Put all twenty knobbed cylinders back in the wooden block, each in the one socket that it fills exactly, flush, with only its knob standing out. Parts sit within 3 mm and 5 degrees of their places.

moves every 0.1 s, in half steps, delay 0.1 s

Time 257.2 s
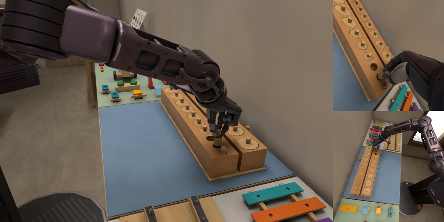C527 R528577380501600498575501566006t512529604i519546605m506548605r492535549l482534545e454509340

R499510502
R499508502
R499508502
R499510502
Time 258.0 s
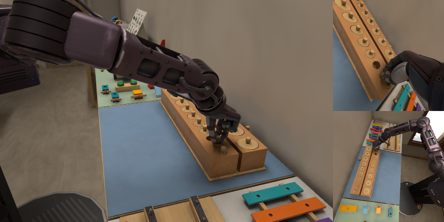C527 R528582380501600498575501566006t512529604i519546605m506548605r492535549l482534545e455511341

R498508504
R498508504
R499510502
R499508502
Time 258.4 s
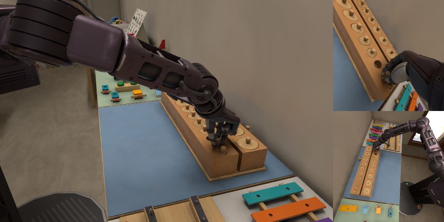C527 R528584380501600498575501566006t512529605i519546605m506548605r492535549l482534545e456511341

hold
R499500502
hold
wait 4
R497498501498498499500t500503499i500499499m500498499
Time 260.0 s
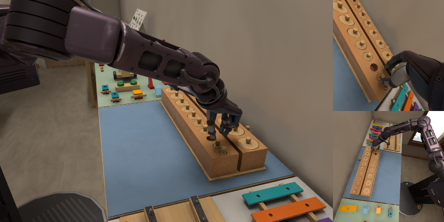C527 R529578382501600498579501561027t512519605i520559605m506559605r492533551l482532547e455509341

R531494540501536498500r500500502l500500501
R531496540501538498500l500500501
R532494539503540499500r500500502
R533496537503540499500l500500501
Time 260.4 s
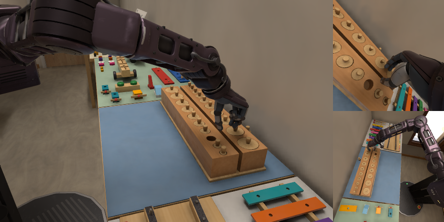C527 R536577390500600498592501539027t512520605i520559605m506559605r492533553l482532548e461509346

R533496537501538498500
R530498538500538500500r500501501
R532496539500538500500l500501501
R533498537501538498500
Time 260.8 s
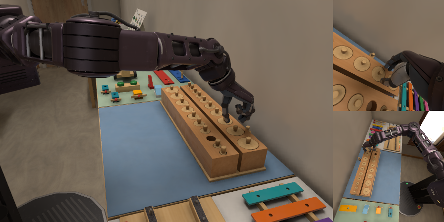C527 R543577397500600499599501512027t512520605i520559605m506559605r492533555l482532549e468519351

R532500534501538498500
R531504536500540500500
R530506538500538500500
R528512541500538500500e534524571
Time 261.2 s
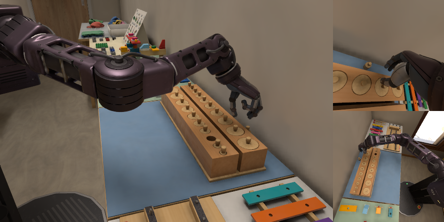C527 R550577404499600500599501485027t512520605i520559605m506559605r492534555l482533550e475538361

R527518539498538499500e533486564
R530526533498536499500e533482568
R529538531501534498500e525498569
R518542522501524498500e517504551
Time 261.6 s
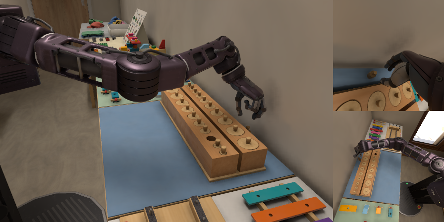C527 R556582412499600500591501460027t512520605i520559605m506559605r492534555l482533550e481540375

R507538513499512497500e505504525
R501522503
R497508501500500500500
hold
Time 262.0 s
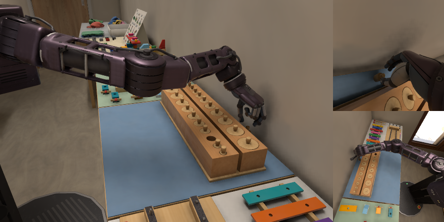C527 R558588414500600500588500452027t512520605i520559605m506559605r492534555l482533550e484540383

hold
R498498499
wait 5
R498496499
hold
hold
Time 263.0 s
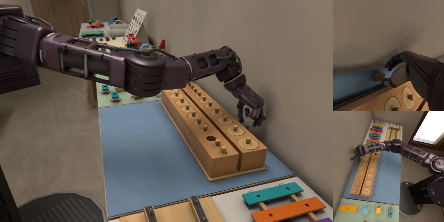C527 R558588414500600500588500452027t512520605i520559605m506559605r492534555l482533550e484541383

hold
R496514498t500506500i500494500m500495500
R497526496
R496528498i500494500m500495500
R498520499t500505500i500494500m500495500
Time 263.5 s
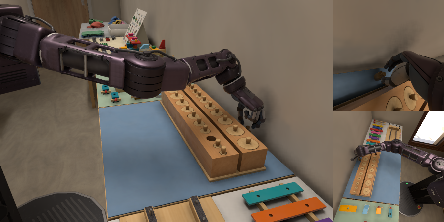C527 R558591413499600500588500452019t512523605i520555606m506555605r492534555l482533550e483541382

R497510501t500505500i500494500m500495500
Rt500505500i500494500m500495500
Rt500505500i500493500m500495500
Rt501500500i499498500m500495500
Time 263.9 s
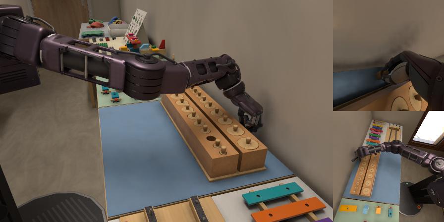C527 R558594413499600500588500452008t512528605i520549606m506550605r492534555l482533550e483543383

Ri499499499
Rt501507498i499495498m499498499
Rt501512496i499494498m499499498r500500497l501500498
hold
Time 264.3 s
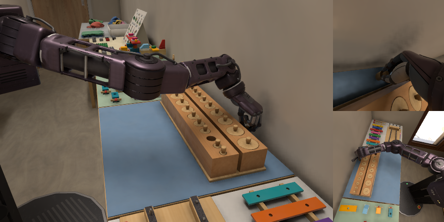C527 R558594413500600500588500452007t513527605i520547606m506546606r492534555l482533550e483543383

Rt501510497m500498499
Rt501508498i498493498m500497499r500500498l500500498
R497494501r500500498
R497478501
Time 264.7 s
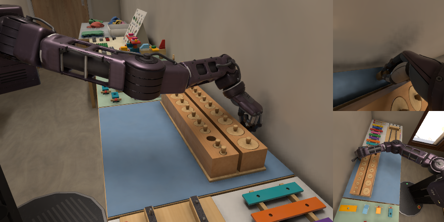C527 R558594413500600500588500452005t512530604i521547606m505548605r492534552l482533548e483543383

R496454498r500500498l500500498
R493422496500498500500e499462479
R487398491500492500500e498436465
R472392479500484500500e491420444
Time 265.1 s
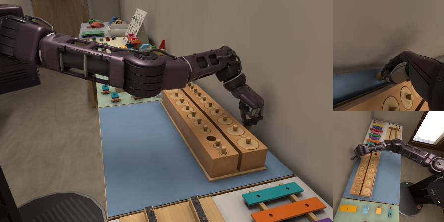C527 R558585413500600500588500453005t511530605i521546606m505547605r492534550l482533545e483539381

R455404466500478500500t502509498r500501499l500501499
R437440452500470500500
R427474445500462500500
R422502442499458502500
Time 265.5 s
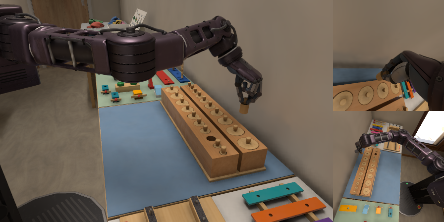C527 R550567407500600500594499466005t511530605i521546606m505547605r492534549l482534544e479527366

R421516444501458503500
R421526444501460503500
R426528447500462500500
R443528458500468500500
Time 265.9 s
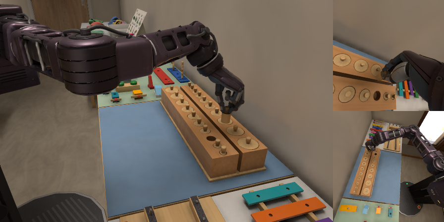C527 R534569395500600500600500494004t511530605i521546606m505547605r492535549l482534544e464525346

R461526471500478500500
R481516488
hold
hold
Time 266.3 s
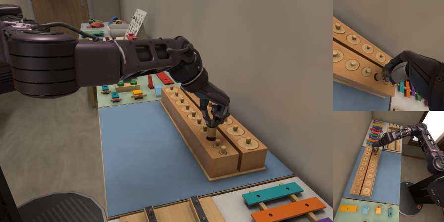C527 R525574388501600500599499511004t511530605i521546606m505547605r492535549l482534544e454522338

hold
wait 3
R501500503
hold
hold
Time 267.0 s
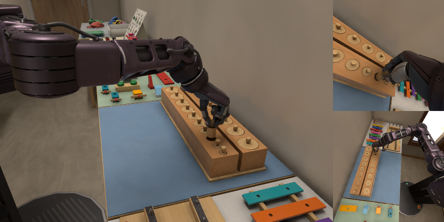C527 R525575388500600500599500510004t511530605i521546606m505547605r492535549l482534544e454522338

R499500502t503509497r499501499
hold
hold
R499502502503498499500
R499506502505498498500
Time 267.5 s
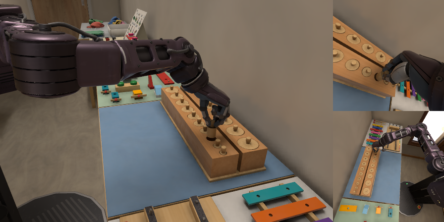C527 R526575388500600500599500510004t512530605i521546606m505547605r491535548l482534544e454522338

R499508502505500498500
R499510502
R499510502
R499512502
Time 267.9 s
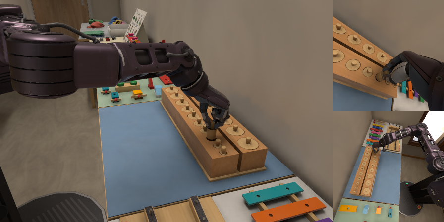C527 R526576389501600503599499511004t512530605i521546606m505547605r491535548l482534544e454522338

R499512502
R499510502
R499510502
R499510502
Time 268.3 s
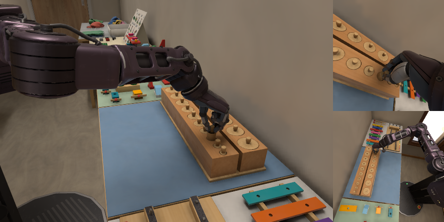C527 R526579389501600503599499511004t512530605i521546606m505547605r491535548l482534544e454522338

R499512502
R499512502
R499510502
R499510502
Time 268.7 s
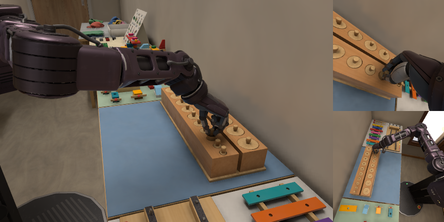C527 R526581389501600503599499511004t512530605i521546606m505547605r491535548l482534544e454522338

R499510502
R497510501
R499506502
R499502502
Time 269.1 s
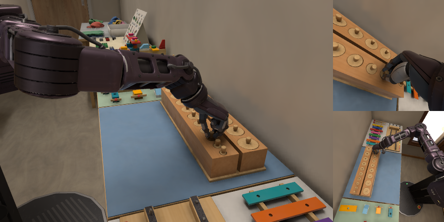C527 R526584388501600503599499511004t512530605i521546606m505547605r491535548l482534544e455523339

hold
hold
R499500502500498500500t501504499i499496499m500499500
Rt500501500i500499500m500499500
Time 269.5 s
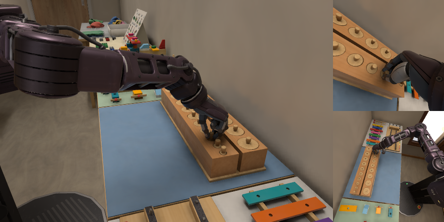C527 R526584388501600503599499511004t512530605i521546606m505547605r491535548l482534544e455523339

R499498502t500498500i500502500m500502500
R499492502t500496500i500504500m500504500
R499476502t501490500i499513499m500511500r500500501l500500501
R498454504t501479499i499522499m500521500r500500503l500499503
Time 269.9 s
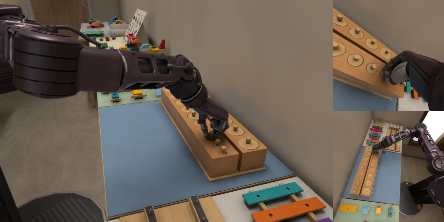C527 R526583388501600503599499512010t511527605i521549607m505550605r491535548l482534544e455522339

R495424506t501476499i500523499m500524500r500499503
R487404512t500482499i500519499m500518499l500500503
R471406526t500491500m500510500r500500502
R456422538r500500502l501500501e498502499
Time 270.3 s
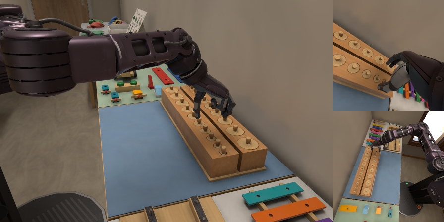C527 R524567390501600503599498512058t512503604i520574606m505574605r491535551l481533547e453521337

R453452539i500501500m500501500l501500501e502508501
R460476534r500500502e502504501
R478494520l500500501
R491500509
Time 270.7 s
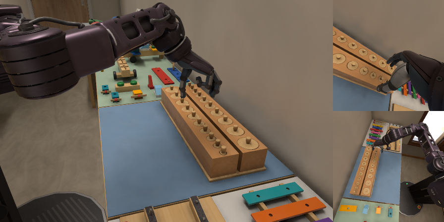C527 R516558397501600503599498512062t512502605i520577605m505576605r491535554l482534549e452522337

R498500504500498500500r500500501
hold
Rr500499501
hold
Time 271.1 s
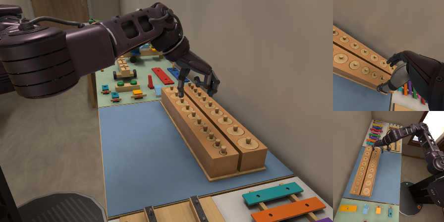C527 R515558397501600503599498513062t512502605i520577605m505576605r491535555l482533549e453521337

hold
hold
hold
hold
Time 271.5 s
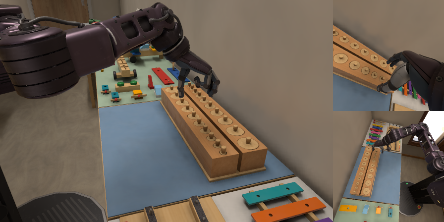C527 R515558397501600503599498513062t512502605i520577605m505576605r491534555l482533549e453521337

hold
hold
hold
hold
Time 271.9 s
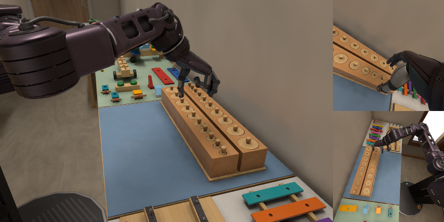C527 R515558397501600503599498513062t512502605i520577605m505576605r491534555l482533549e453521337

done
